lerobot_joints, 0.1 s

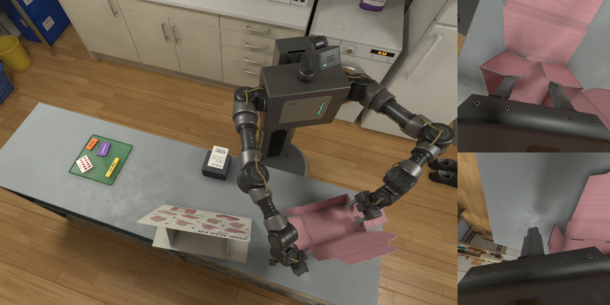R joints 94 10 -111 36 -49 39 30, 751 -116 36, 18 53 -83, -95 -14 -29, 0. L joints 102 27 -101 91 -67 15 75, 581 141 65, 5 -29 -96, 99 14 0, 65. Torso joints 652. Base. Camera 840 -419 1261, -47 4 -88, 13 99 -2
{"right_j1.pos": 93.5, "right_j2.pos": 9.7, "right_j3.pos": -111.0, "right_j4.pos": 36.5, "right_j5.pos": -49.3, "right_j6.pos": 39.1, "right_j7.pos": 30.4, "right_grip.pos": 0, "left_j1.pos": 101.9, "left_j2.pos": 27.2, "left_j3.pos": -100.9, "left_j4.pos": 90.9, "left_j5.pos": -67.5, "left_j6.pos": 15.3, "left_j7.pos": 75.1, "left_grip.pos": 59, "t1.pos": 651.6, "forward.pos": 0.0, "left.pos": 0.0, "turn_left.pos": 0.0}

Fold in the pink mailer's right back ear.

{"right_j1.pos": 93.6, "right_j2.pos": 9.9, "right_j3.pos": -110.9, "right_j4.pos": 36.8, "right_j5.pos": -49.4, "right_j6.pos": 38.8, "right_j7.pos": 30.4, "right_grip.pos": 0, "left_j1.pos": 102.8, "left_j2.pos": 27.4, "left_j3.pos": -100.5, "left_j4.pos": 91.3, "left_j5.pos": -68.2, "left_j6.pos": 15.9, "left_j7.pos": 75.4, "left_grip.pos": 62, "t1.pos": 651.7, "forward.pos": 0.2, "left.pos": 0.0, "turn_left.pos": 0.0}
